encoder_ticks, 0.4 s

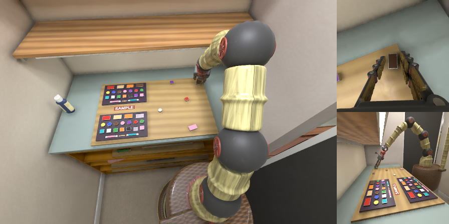R joints 18 22 20 97 -26 12 -144, 699 -238 56, 45 -24 -86, -49 -87 -1, 42. Torso joints 152. Camera 45 170 780, 52 -15 -84, -28 -96 0
2249,2294,2276,3151,1756,2185,406,42,152

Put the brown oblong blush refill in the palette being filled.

2247,2319,2266,3141,1780,2204,383,26,152
